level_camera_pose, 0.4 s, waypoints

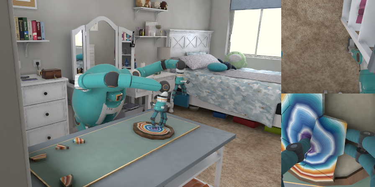R 112 534 1324, -13 98 -15, 69 20 70, 45, tips 0 -32 145, 12 31 147, -12 29 147. L 307 465 1785, 0 100 0, -70 0 -72, 126, tips 0 75 145, 12 -74 147, -12 -74 147. Base. Camera 575, 1 25 97, 100 -2 0
R528633581487598485569520570045t500500500i500500500m500500500 L577616696500600500430500428126t500500500i500500500m500500500 B500500500

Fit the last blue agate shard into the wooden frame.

R528633581487598485569520569050t500498500i500503500m500504500
